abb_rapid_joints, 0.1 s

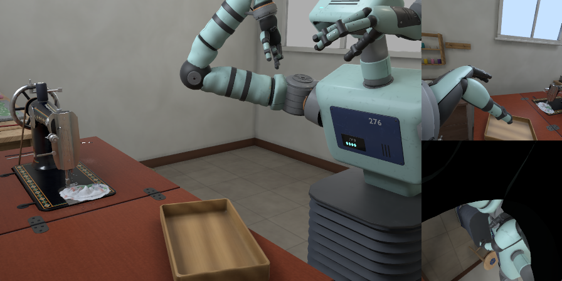R joints 107 61 6 124 -89 163 29, 274 -221 305, 34 50 -80, -84 -22 -50, 19, tips 13 17 104, 13 62 105, 5 36 62. L joints 83 86 -4 128 104 -79 116, 506 155 359, 31 -77 -56, -94 -17 -29, 81, tips 13 10 103, 18 -89 104, 3 -89 105. Torso joints 72. Camera 1015 551 390, -55 -79 -27, -82 58 -1
T_ROB_R: MoveAbsJ [107.2,61.3,5.8,123.9,-88.5,163.3,29.2], vmax, fine, tool0;
T_ROB_R: g_MoveTo 19.3;
T_ROB_R: Set_thumb [12.9,17.2,104.1];
T_ROB_R: Set_index [12.9,61.7,105.4];
T_ROB_R: Set_middle [5.2,36.3,62.5];
T_ROB_L: MoveAbsJ [82.7,85.9,-4.4,127.7,104.5,-79.2,116.2], vmax, fine, tool0;
T_ROB_L: g_MoveTo 80.6;
T_ROB_L: Set_thumb [12.7,10.3,103.3];
T_ROB_L: Set_index [17.8,-89.0,104.3];
T_ROB_L: Set_middle [3.4,-89.5,105.3];
Set_torso [72.2];

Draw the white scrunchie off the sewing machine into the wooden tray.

T_ROB_R: MoveAbsJ [101.7,75.7,-4.2,122.2,-94.2,159.6,8.6], vmax, fine, tool0;
T_ROB_R: g_MoveTo 19.1;
T_ROB_R: Set_thumb [13.0,17.0,105.0];
T_ROB_R: Set_index [12.6,61.3,105.4];
T_ROB_R: Set_middle [5.1,36.3,62.6];
T_ROB_L: MoveAbsJ [83.0,85.7,-4.7,127.6,104.5,-79.3,116.3], vmax, fine, tool0;
